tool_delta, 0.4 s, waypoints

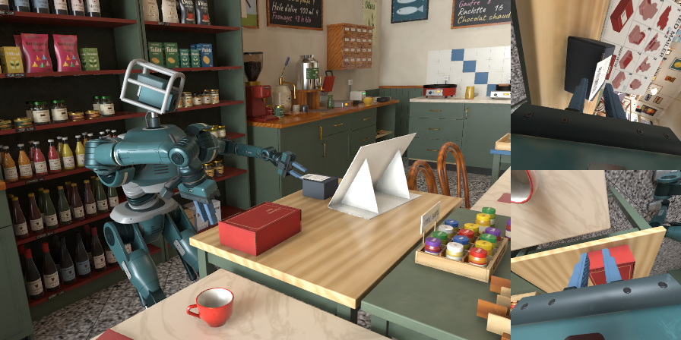R -145 393 1033, 21 95 23, -76 1 66, 24. L 195 460 1724, 70 33 -63, 25 -94 -23, 28. Base. Camera 544, -1 24 97, 100 4 0

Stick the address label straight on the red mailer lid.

R500500500 L500507504500500500479
